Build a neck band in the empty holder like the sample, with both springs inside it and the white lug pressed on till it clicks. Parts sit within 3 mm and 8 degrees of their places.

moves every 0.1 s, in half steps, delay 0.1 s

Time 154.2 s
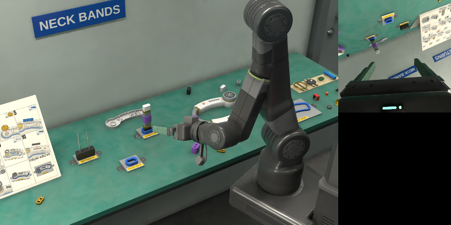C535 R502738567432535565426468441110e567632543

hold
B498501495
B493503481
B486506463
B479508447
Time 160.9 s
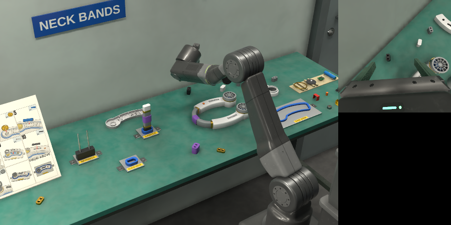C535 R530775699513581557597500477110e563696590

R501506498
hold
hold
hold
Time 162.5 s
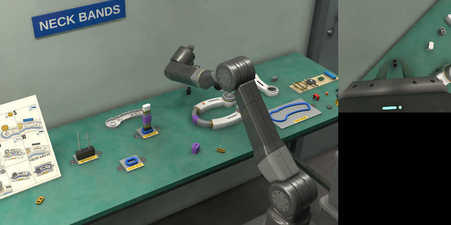C535 R525779708513581557597500477036e558705597

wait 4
R503512503
R503526508
R502536510500502500500
R503536508
R504532506
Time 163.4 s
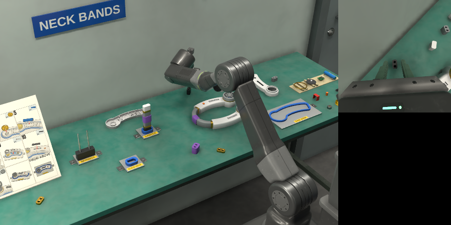C535 R525785710514581557597500477036e557708600

R503524503
R500512500
R501502498
hold
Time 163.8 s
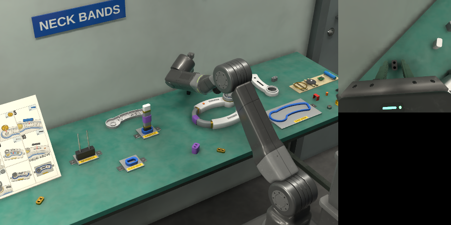C535 R526790711514581557597500476036e556710601

R501498498500500500464
hold
hold
hold
hold
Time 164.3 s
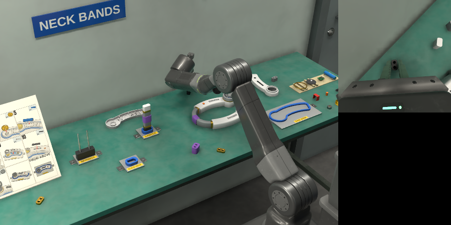C535 R526790710514581557597500477015e556710601

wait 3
R501484498
R501468498502498501500
R497454492502488501500
R491446485500476500500
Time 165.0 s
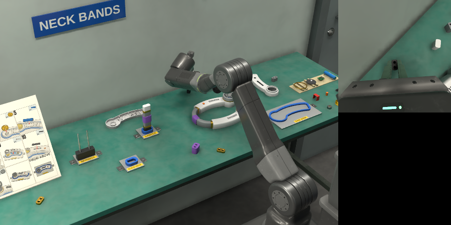C535 R525787710514581557597500477015e557709600

R483436469498468499500
R476426456500464500500
R473420448500462500500
R473420448500462500500
